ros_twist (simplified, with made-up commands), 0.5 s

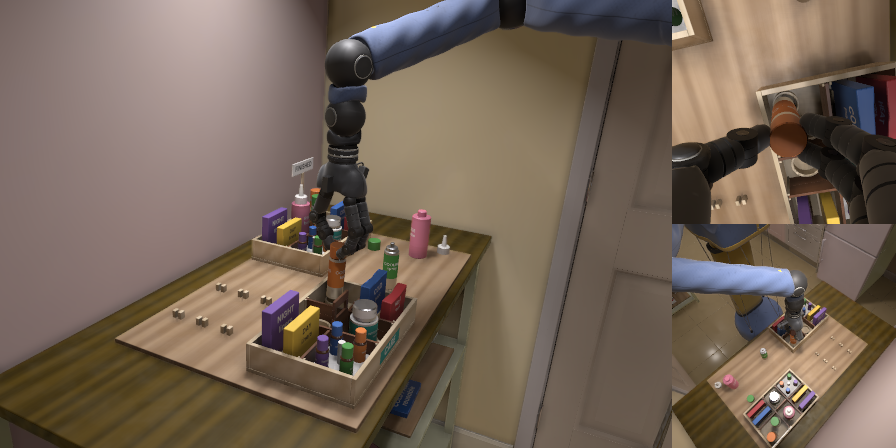R 747 -240 161, 1 0 -100, -96 27 -1, 23, tips 0 -22 175, 15 24 177, -15 24 177. Base. Camera 330 689 568, 39 -86 -34, -90 -43 5

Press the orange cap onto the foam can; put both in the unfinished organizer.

twist: {linear: {x: 0.002, y: -0.001, z: -0.008}, angular: {x: 0.01, y: 0.07, z: 0.00}}
gripper: {position: 0.008}
thumb: {thumb_x: 0.000, thumb_y: 0.000, thumb_z: 0.000}
index: {index_x: 0.000, index_y: 0.000, index_z: 0.000}
middle: {middle_x: 0.000, middle_y: 0.000, middle_z: 0.000}
cmd_vel: {linear: {x: 0.000, y: 0.000}, angular: {z: 0.000}}
